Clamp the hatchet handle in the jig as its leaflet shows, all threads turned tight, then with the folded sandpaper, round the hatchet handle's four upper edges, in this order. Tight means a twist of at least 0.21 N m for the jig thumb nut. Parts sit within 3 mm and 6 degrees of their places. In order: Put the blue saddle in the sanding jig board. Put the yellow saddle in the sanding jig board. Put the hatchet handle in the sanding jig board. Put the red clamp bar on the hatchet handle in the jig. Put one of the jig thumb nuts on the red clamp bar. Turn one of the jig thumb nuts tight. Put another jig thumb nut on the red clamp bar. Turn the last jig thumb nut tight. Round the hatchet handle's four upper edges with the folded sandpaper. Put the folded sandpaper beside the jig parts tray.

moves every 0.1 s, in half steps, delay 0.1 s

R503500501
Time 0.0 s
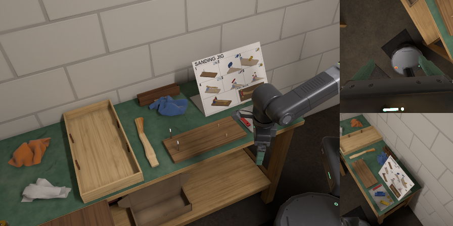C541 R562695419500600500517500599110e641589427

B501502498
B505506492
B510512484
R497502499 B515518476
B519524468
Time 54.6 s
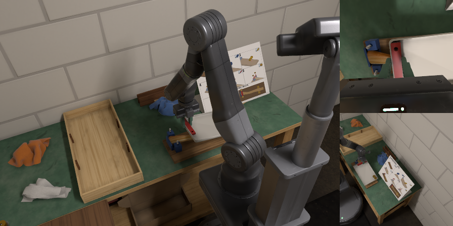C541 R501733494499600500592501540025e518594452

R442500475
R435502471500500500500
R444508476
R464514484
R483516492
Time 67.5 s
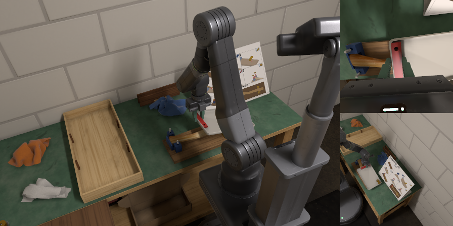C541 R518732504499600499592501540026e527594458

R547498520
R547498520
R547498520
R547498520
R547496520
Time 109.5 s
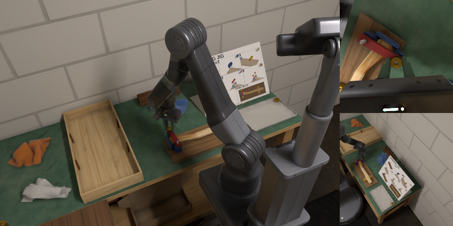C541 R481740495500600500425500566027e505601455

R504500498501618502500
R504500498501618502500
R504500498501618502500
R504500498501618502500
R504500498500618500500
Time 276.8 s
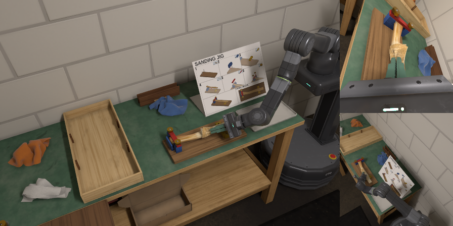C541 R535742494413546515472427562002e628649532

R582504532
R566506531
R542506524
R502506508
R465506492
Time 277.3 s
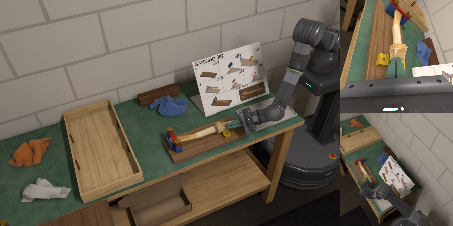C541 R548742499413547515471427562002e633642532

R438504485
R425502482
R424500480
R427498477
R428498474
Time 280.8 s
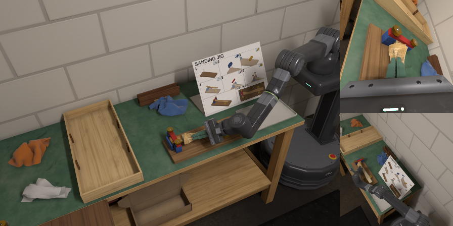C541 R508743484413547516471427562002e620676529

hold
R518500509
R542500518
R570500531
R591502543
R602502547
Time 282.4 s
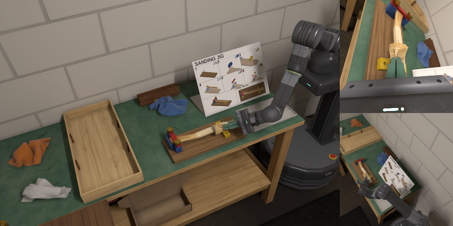C541 R542743497413547516472427562002e630647532

R426500480
R429498476
R430498473
R432498473
R432498473
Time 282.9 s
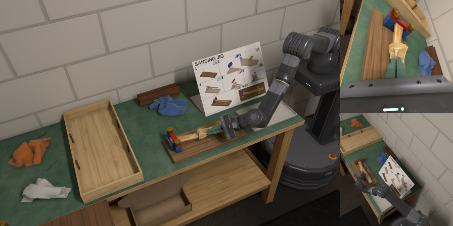C541 R522743490413547516471427562002e624661530

R435498475
R440500482
R478498495
R526498512
R567498530
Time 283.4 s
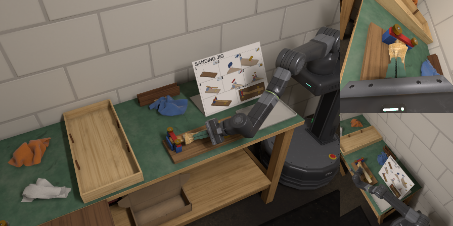C541 R510743485413547516471427562002e621670529

R591500543
R602500547
R603500544
R598502538
R588504531
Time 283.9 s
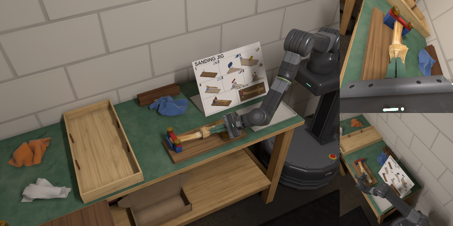C541 R535743495413546515471427562002e629648532

R572506530
R557506531
R522506518
R482506500
R448504489
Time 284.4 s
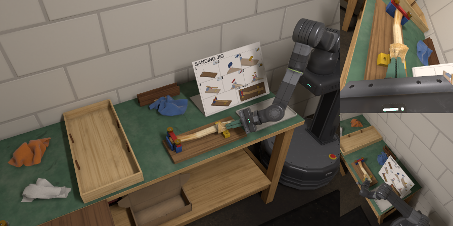C541 R548743499413547515471427562002e632643532

R429504485
R423502483
R426500480
R426498475
R428498474
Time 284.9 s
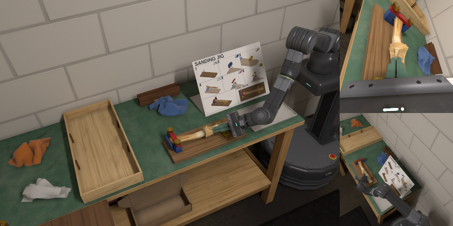C541 R530743493413547516471427562002e626655531

R430498473
R432500473
R433500476
R440498482
R476498496
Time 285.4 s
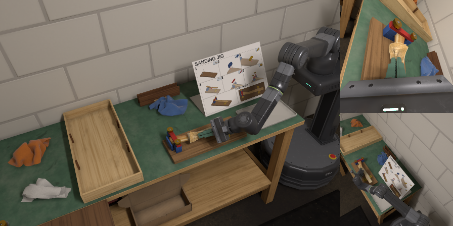C541 R511743485413547516471427562002e621673529

R523498511
R566498528
R591500543
R602500547
R603500544
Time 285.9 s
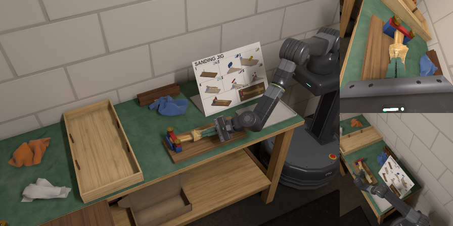C541 R524743491413546515472427562002e625655531

R596502539
R586504532
R572506530
R558506528
R523506516
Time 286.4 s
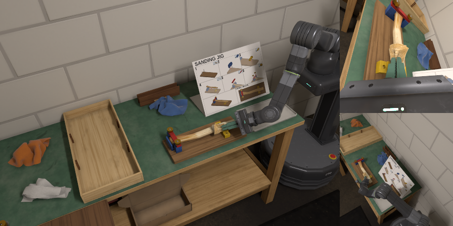C541 R547743498412546515472427562002e633642532

R480506500
R447504487
R428504483
R423502483
R426500480
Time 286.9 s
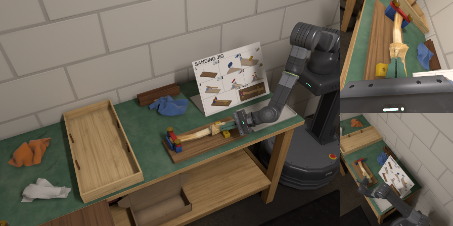C541 R538743496413547516471427562002e628649532

R447498485
hold
hold
hold
R497500504
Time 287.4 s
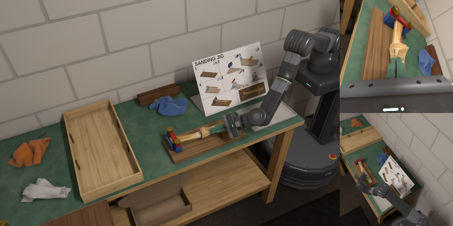C541 R529743493413547516471427562002e626653531

R477500493
R450502479
R434504472
R430502473
R434500478
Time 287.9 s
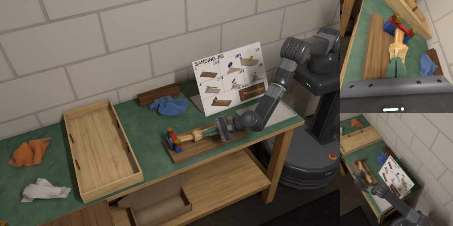C541 R517743487413547516471427562002e622665530

R440500482
R476500496
R523498511
R565498529
R591500543
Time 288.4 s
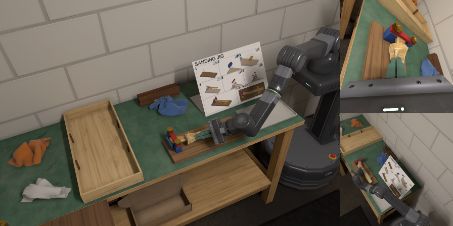C541 R516743487413547515472427562002e622666530

R602500547
R604500546
R598502538
R588504531
R572506530
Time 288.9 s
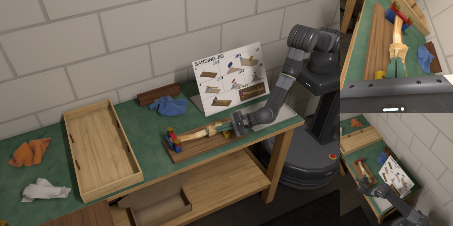C541 R542743496413546515472427562002e630646532

R558506530
R526506518
R490506502
R468504493
R461504492
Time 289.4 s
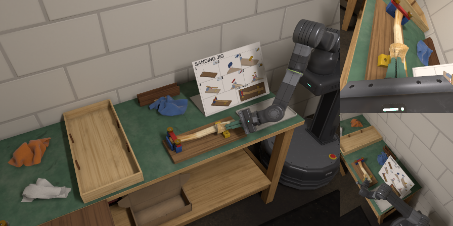C541 R546743498413547516472426562002e632644531

R481502498
R512500507
R532502516
R537502518
R517502512
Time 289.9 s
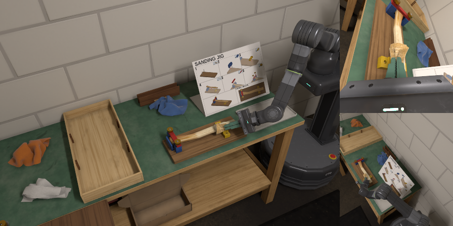C541 R549743499413547515472427562002e633642532

R486502498
R467500491
R461502492
R490500502
R534500515
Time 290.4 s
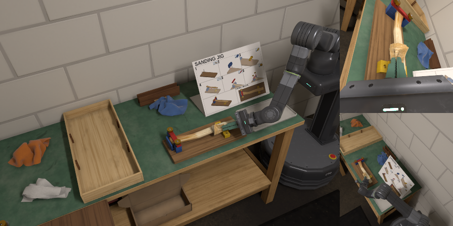C541 R544743497413547516472427562002e632645531

R549502523
R540502523
R521502517
hold
hold
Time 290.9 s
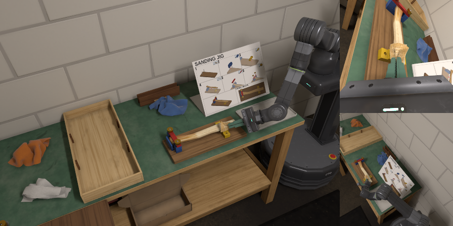C541 R552743501413547515471427562002e634641532

R502500504
R515502508
R532502516
R543500520
R543500522
R517498512
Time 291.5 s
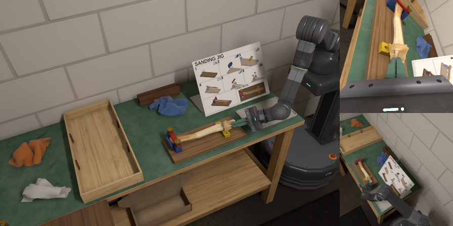C541 R559744504413547515471427562002e637637532

R483498497
R462500485
R457502483
R480500496
R518500514
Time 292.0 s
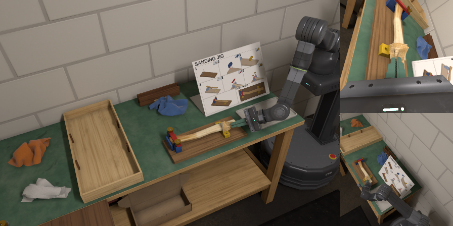C541 R554744501413547516472427562002e635640531

R537500522
R542500522
R517500512
R485500496
R463500487
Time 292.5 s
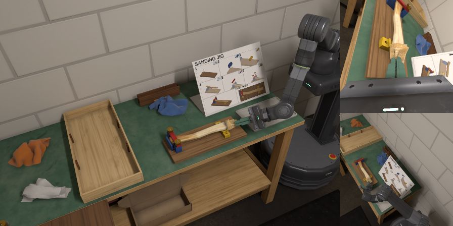C541 R560744504413547516471427562002e637638532

R457502483
R480502496
R517500512
R539500521
R542500524
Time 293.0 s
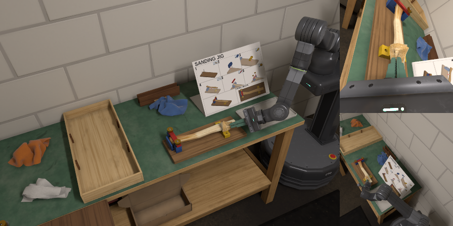C541 R556744502413547515472427562002e636638532

R519500511
R485500496
R463500487
R457500485
R480502496
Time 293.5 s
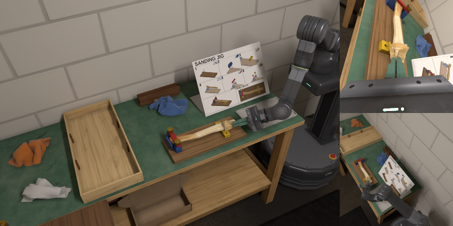C541 R555744502413547516472427562002e635640532

R517502512
R539500521
R544500523
R519500511
R485502496
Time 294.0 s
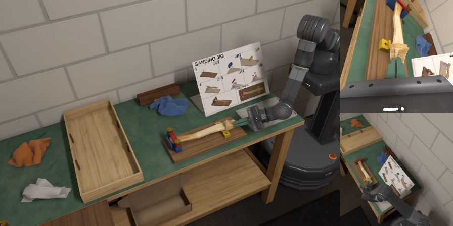C541 R560744504413547515471427562002e637637532

R463500487
R457502485
R481502498
R518500514
R537500522
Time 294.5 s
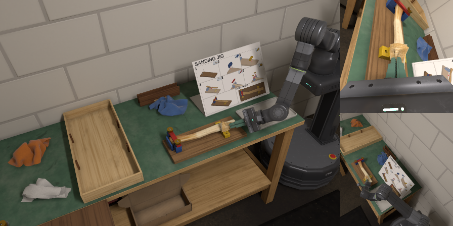C541 R554744501413547516472427562002e635639532

R542500522
R519500511
R486500498
R464500488
R457502485
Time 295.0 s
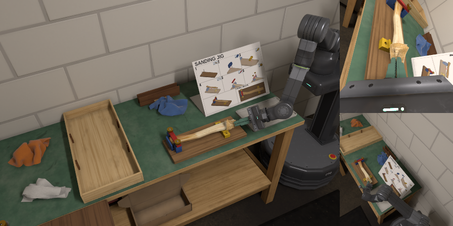C541 R558744503413547516472427562002e636639532

R482502495
R519500511
R539500521
R542500524
R519500513
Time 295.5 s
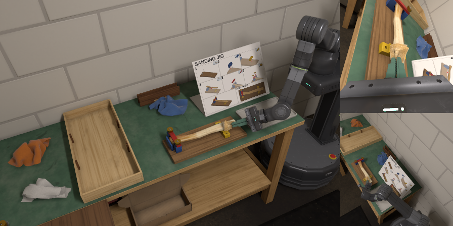C541 R559744503413547515471427562002e637637532

R485500496
R462500485
R457502485
R483502497
R517500512
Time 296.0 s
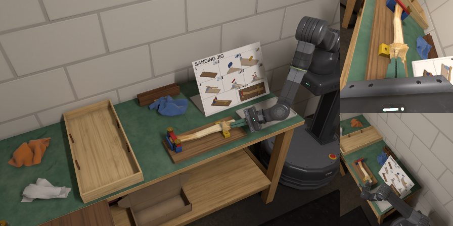C541 R554744501413547516472427562002e635640531

R537500522
R542500524
R519500511
R485500496
R463500487
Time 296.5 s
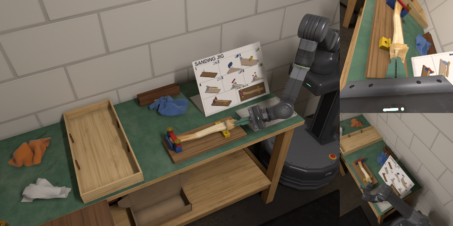C541 R560744504413547516471427562002e636638532

R457500485
R469500490
hold
hold
hold
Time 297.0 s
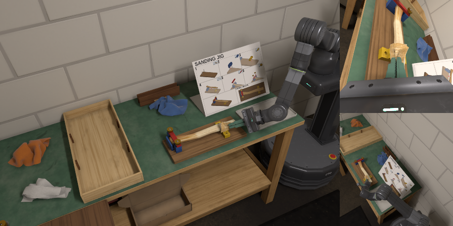C541 R553744501413547516471427562002e634641531

R511502510491500495500
R527502520481500492500
R541500530474500488500
R541502531472500487500
R517504521471502485500
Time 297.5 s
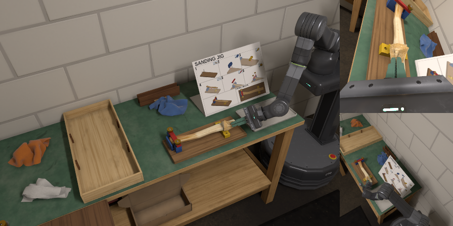C541 R558743504416554508467438571002e635633537

R483506506473502484500
R461506496473502484500
R454508491473500486500
R478510501480500490500
R514510516
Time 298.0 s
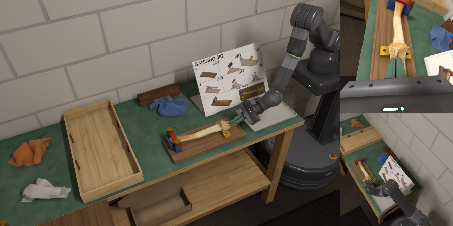C541 R553743503423563494462462584002e631630545

R536510525
R545510525
R522508514
R488508499
R465508488
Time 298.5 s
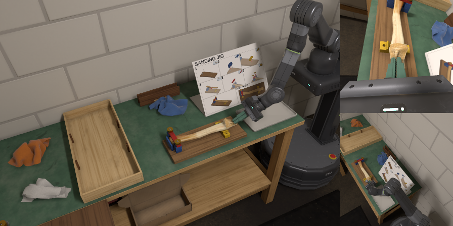C541 R558743506423564492462464585002e632627546

R457508485
R482508495
R517508512
R539506521
R544506523
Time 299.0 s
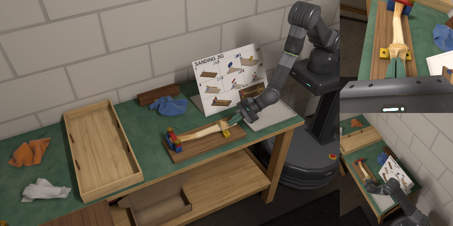C541 R555743505423563492462464585002e631628546

R521506512
R488508497
R465508488
R457508485
R482508495
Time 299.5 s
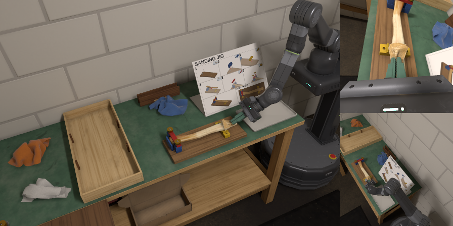C541 R554743505424564493462464585002e630629546

R517508512
R539508521
R544506523
R521506512
R488508497
